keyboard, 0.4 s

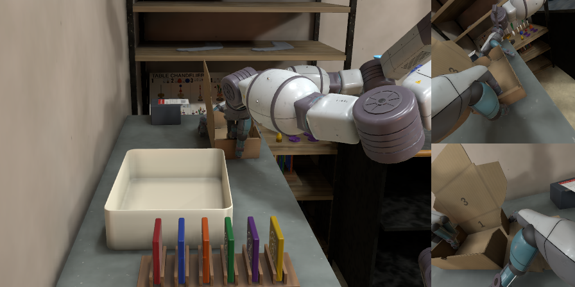R 50 482 1559, 2 64 -77, -100 0 -2, 119, tips 21 -34 140, 30 149 140, 6 150 141. L 68 473 1363, -1 100 3, 18 3 -98, 1, tips 22 -42 153, 25 -71 153, 9 -56 73. Base. Camera 504, 0 32 95, 100 -1 0

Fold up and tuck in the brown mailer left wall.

L> d1 r27 i2 z17 thumb 0 13 1 index -2 -16 2 middle 0 2 10
